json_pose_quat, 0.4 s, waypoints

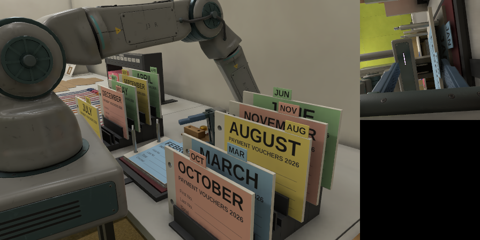R 426 149 73, -96 24 -11, 10 -6 -99, 72. Base. Camera 73 -509 364, 43 85 -31, 88 -47 -5
{"arm": {"position": [0.426, 0.149, 0.073], "rotation": [0.519, -0.595, -0.448, 0.419], "gripper": 0.072}, "base": [0.000, 0.000, 0.000]}

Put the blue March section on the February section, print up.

{"arm": {"position": [0.451, 0.141, 0.121], "rotation": [0.492, -0.621, -0.498, 0.353], "gripper": 0.024}, "base": [0.000, 0.000, -0.001]}
